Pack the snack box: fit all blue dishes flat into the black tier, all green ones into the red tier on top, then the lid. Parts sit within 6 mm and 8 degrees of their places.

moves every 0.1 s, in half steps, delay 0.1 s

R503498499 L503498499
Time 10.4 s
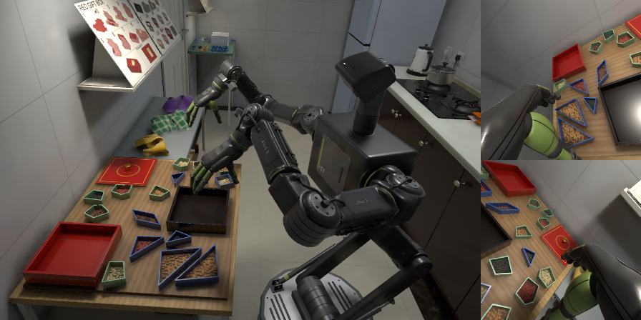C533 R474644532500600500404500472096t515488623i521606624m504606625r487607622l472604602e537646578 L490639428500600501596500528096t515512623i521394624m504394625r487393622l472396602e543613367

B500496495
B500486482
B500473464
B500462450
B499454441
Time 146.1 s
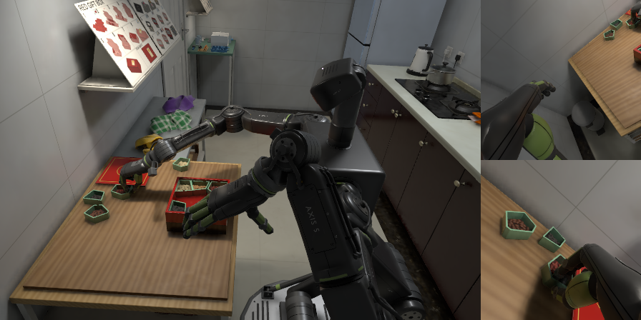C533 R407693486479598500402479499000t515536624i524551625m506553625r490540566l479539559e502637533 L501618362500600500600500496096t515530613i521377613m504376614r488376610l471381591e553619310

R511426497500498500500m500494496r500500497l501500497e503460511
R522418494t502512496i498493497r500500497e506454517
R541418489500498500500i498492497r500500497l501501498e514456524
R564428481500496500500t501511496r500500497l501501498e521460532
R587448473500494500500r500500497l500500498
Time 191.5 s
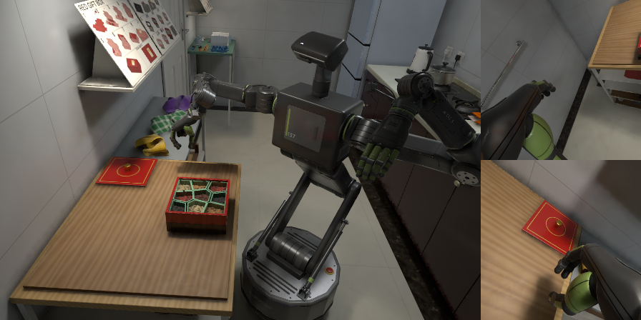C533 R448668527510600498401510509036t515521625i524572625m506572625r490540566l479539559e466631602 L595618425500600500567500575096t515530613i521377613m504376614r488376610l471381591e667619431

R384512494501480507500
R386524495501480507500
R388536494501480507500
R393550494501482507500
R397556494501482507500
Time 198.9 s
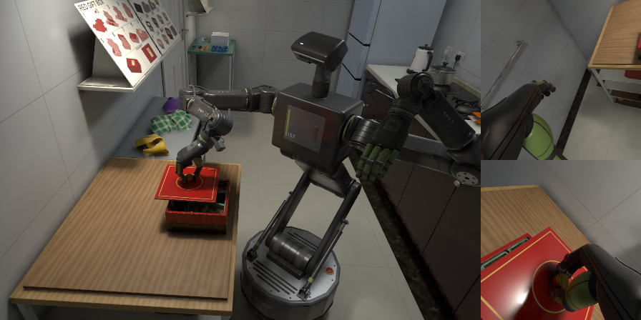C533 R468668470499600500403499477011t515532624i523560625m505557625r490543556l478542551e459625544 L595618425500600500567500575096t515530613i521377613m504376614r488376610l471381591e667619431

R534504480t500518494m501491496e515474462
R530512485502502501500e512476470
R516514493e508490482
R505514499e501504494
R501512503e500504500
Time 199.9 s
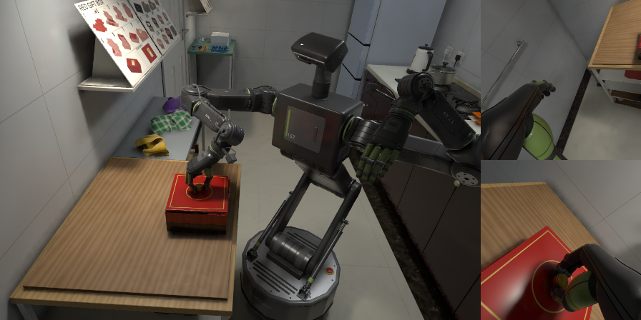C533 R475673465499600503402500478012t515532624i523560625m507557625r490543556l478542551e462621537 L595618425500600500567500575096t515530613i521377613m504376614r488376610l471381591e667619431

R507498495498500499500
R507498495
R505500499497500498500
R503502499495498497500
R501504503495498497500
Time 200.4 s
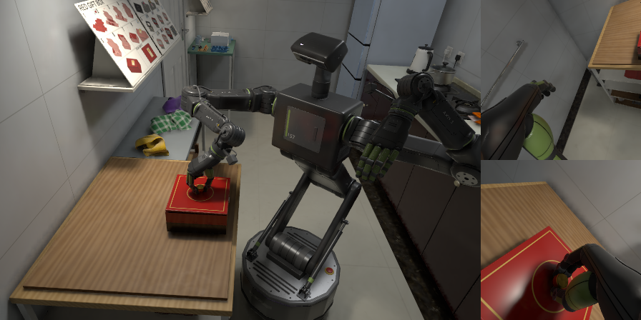C533 R476674465500600501402501479012t515532624i523560625m507557625r490543556l478542551e462622536 L595618425500600500567500575096t515530613i521377613m504376614r488376610l471381591e667619431

R500504504
hold
hold
R501500503498500499500
hold
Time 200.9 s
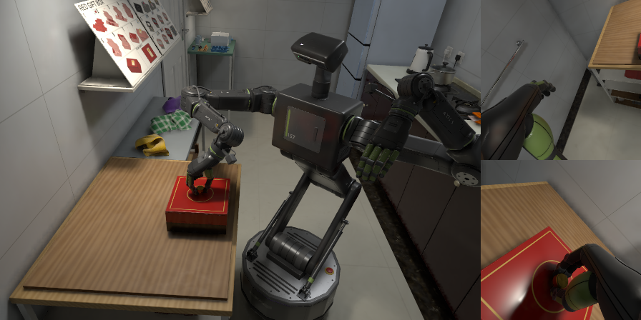C533 R476675465502600500402502478012t515532624i523560625m507557625r490543556l478542551e462623537 L595618425500600500567500575096t515530613i521377613m504376614r488376610l471381591e667619431

Rt499514496i499492498m499493497
Rt500505499i500497499m500498499
R501498503t500499500i500501500m500501500
R501496503t500497500i500503500m501503500
Rt500495500i499505500m500505500
Rt500482500i501518500m500518500r500498504l500498504
R499492502t500472499i500531499m500534498l500499503
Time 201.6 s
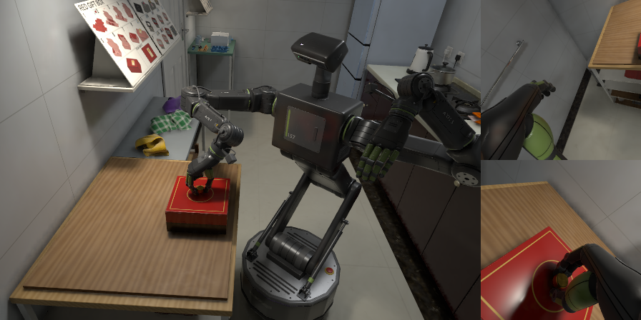C533 R476675465502600500402502478020t515528624i523565625m506561625r490543556l478542551e462623537 L595618425500600500567500575096t515530613i521377613m504376614r488376610l471381591e667619431

R499476502t500477500i500525500m500529499r500498507l501498506
R499458506i499512500m500517500r500500504
R498440515m500503501r500500504l500500503e500464512
R499430527r500500502l500500502e501440526
R498434547m500498500r500500502l500500502e499434546
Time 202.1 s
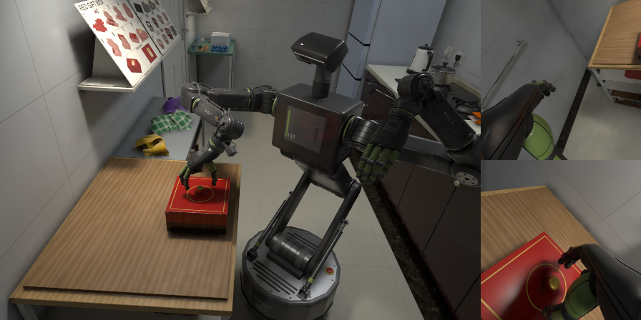C533 R476664466502600499402501478074t515503624i523591625m506592625r490541563l478540557e462614540 L595618425500600500567500575096t515530613i521377613m504376614r488376610l471381591e667618431

R497444570r500500502e496450564
R494452587e493462581
R494462596r500499501e497468590
R495468594e500476592
R496474588
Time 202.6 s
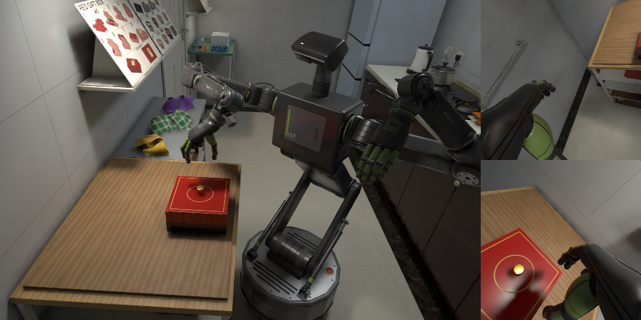C533 R475651487501600499402501478074t515502624i523591625m506591625r490540566l478540559e461604563 L595618425500600500567500575096t515530613i521377613m504376614r488376610l471381591e667619431

R496480567
R498486545
R499494522
R499498506
hold
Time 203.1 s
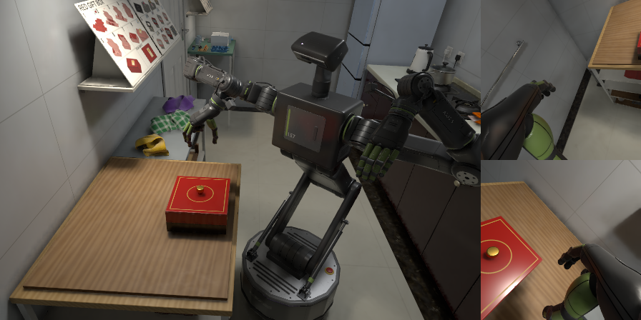C533 R474647500502600499402501478074t515502624i523591625m506591625r490540566l478540559e461605573 L595618425500600500567500575096t515530613i521377613m504376614r488376610l471381591e667619431

hold
hold
hold
R499500502
hold
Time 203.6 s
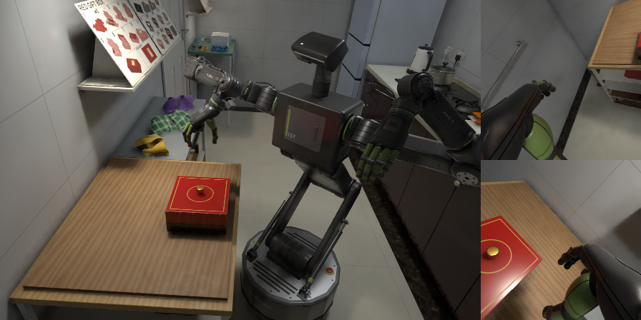C533 R474647500502600499402501478074t515502624i523591625m506591625r490540566l478540559e461605573 L595618425500600500567500575096t515530613i521377613m504376614r488376610l471381591e667619431

hold
hold
hold
hold
hold
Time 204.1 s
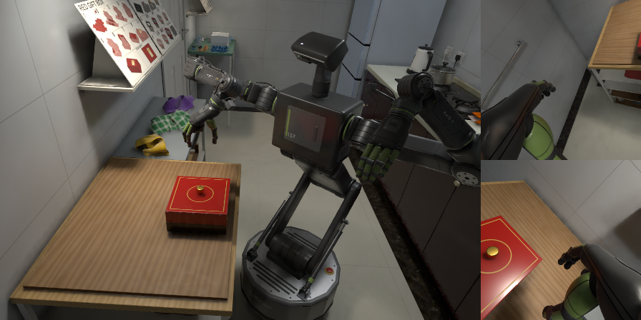C533 R474648500502600499402501478074t515502624i523591625m506591625r490540566l478540559e461605573 L595618425500600500567500575096t515530613i521377613m504376614r488376610l471381591e667619431

done
